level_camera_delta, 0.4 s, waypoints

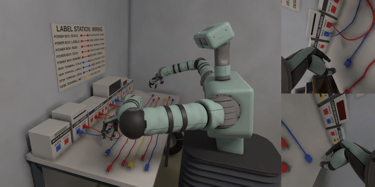R 129 485 1529, 14 90 41, -95 0 31, 14, tips 13 20 105, 13 58 106, 5 36 62. L -134 486 731, -13 90 -42, 95 0 -31, 14, tips 12 -21 104, 13 -58 105, 6 -37 62. Base. Camera 574, 1 34 94, 100 -4 0

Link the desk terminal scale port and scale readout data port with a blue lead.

R500576503500500500499t501500500i500500500m500500500 L498576504500500500499t500500500i500500500m500500500 B500500500
